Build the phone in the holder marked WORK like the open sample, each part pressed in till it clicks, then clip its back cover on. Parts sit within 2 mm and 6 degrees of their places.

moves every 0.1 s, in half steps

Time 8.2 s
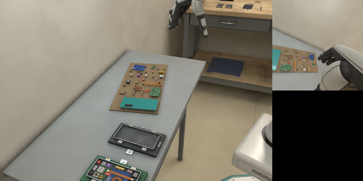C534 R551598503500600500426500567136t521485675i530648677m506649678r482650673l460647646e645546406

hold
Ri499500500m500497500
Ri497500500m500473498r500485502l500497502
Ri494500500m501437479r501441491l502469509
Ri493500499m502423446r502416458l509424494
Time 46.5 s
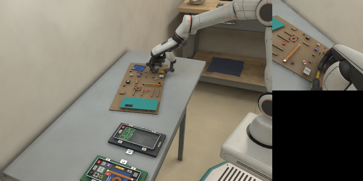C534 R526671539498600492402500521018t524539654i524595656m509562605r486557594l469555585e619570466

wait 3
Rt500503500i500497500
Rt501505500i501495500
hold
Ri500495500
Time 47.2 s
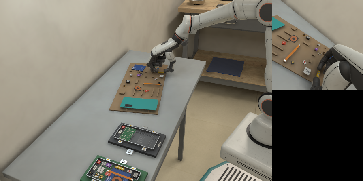C534 R526671539498600492402500521012t525543654i525590656m509562605r486557594l469555585e619570466

Ri500495500
Rt500499499i500498499m500500499r500501499l501500499
R503498500m500500496r500501497l501501497
R503492500t500503499i501497499m500499495r500500496l501501496
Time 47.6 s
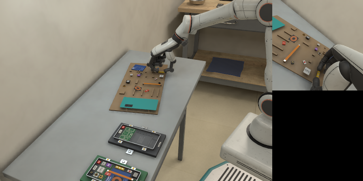C534 R526671539498600492402500521013t525541654i525589656m509562604r486557592l470556583e619570466

R501482496m500500495r500500496
R496474479501502501500m500500496r500501496l500501497
R490470456501504501500l500501497
R484470428500504500500r500501498
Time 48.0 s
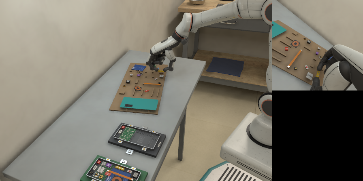C534 R524666533498600492403499523012t525542655i525589657m509562598r486558587l469557579e621568461

R479472408500504500500m500500499
R476478400500506500500
R477482395499506501500
R476486394500506503500
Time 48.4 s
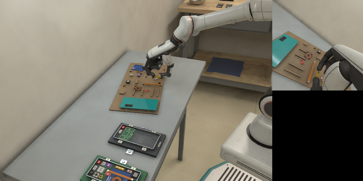C534 R520662513497600492404499527012t525542655i525589657m509562597r486558587l469557578e629566450

R474488393
R474492393499504501500
R476494394499506501500
R476496391499506501500
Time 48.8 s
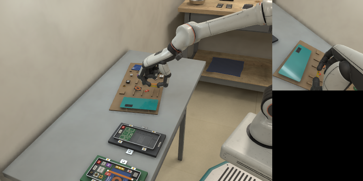C534 R513660487496600494405498532012t525542655i525589657m509562597r486558587l469557578e637566444

R476496391499506501500
R474498393
R474500393496504501500
R474502393496506501500
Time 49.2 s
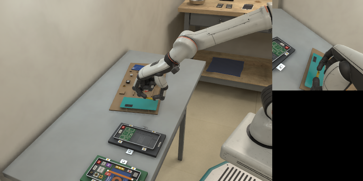C534 R508660466495600494406498535012t525542655i525589657m509562597r486558587l469557578e640566444

R476504394499506501500
R476508394499506501500
R476510397499506501500
R476514400497506503500
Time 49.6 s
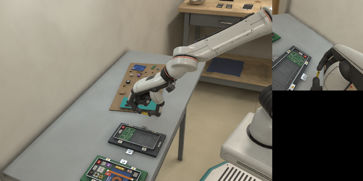C534 R502662440494600495408497540012t525542655i525589657m509562597r486558587l469557578e636566445

R479516408497506503500
R483518429
R490520451497502500500
R496518476497502500500
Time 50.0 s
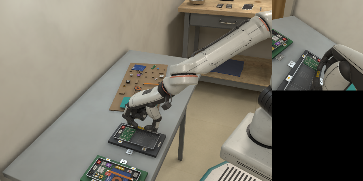C534 R498667426493600494410496543012t525542655i525589657m509562597r486558587l469557578e629566444

R500512494
R503506503
hold
hold
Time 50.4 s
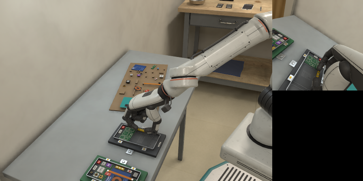C534 R498668426493600493410496543012t525542655i525589657m509562597r486558587l469557578e628566443

hold
R500502503499500501500
R500506506497500503500
R500508506
R500508503
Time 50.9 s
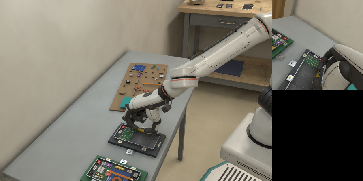C534 R498669426492599492410496543012t525542655i525589657m509562597r486558587l469557578e627566444

R501506501
hold
R501500501
hold
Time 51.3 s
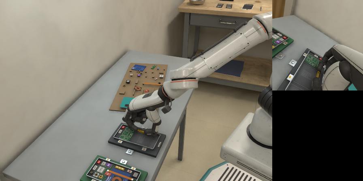C534 R498670427492599492410496543012t525542655i525588657m509562597r486558587l469557578e627566443

hold
hold
Rt500501499i500499499
Rt500500499i500499500
Rt500499500i500501500
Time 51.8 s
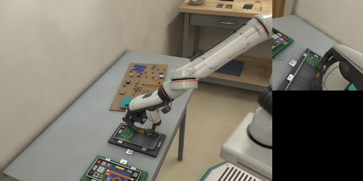C534 R498671427492599492410496543013t524541654i525588657m509562597r486558587l469557578e627566443

Rt500498500i500502500
Rt500497500i500504500
Ri500505500m500500501r500500501l500500501
Rt500500501i499503500m500500505r500500503l500500502
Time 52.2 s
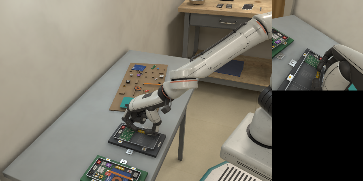C534 R498670427492599492410496543017t524539654i525592657m509562597r486558587l469557578e627566443

Rt500501500m500500506r500498504
R503492500m499500506r500498504l500500502
R503482500r500500503l500500502
R503478500m500500502r500500503l500500502
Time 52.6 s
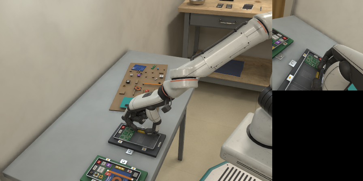C534 R498669427492599492410496543017t524539654i524593657m509562604r486556591l469557581e628566444

Rr500501502l500500502
Rm500500501l501499502
hold
hold
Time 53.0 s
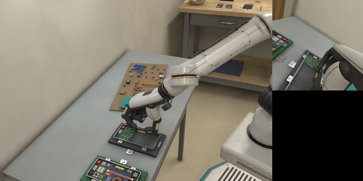C534 R498668426492599492410496543017t524539654i524593657m509562605r486557593l469557583e628566444

R501498516t499495500i499505499l500499501
R500498534t498490506i498511505
R500498554t495489508i497512509
R500496571499500499500t496493507
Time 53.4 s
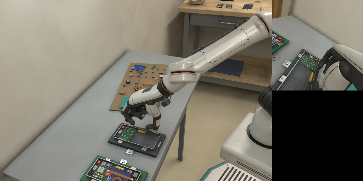C534 R498667431492599492410496542027t523533658i523601660m509562605r486557594l469556584e629566444

R500494588t497497504l501500500
R499492600
R500492605
R499492606t501499501
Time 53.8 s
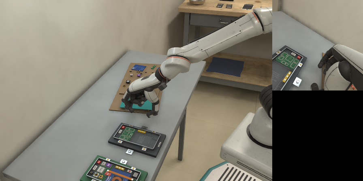C534 R497666453493599491409497542035t520528664i521606666m509562605r486557594l470556584e630566445

R500492607503500500500t502499501
R500492605
R500490607501500499500
R500492607
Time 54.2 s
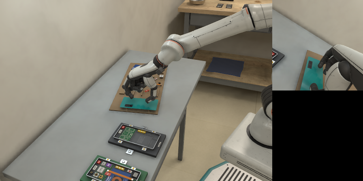C534 R497665476494599491409498542036t521527665i521606666m509562605r486557594l470556584e627566447

R499490606
R500492605503500500500
R500492605
R501492606503500500500
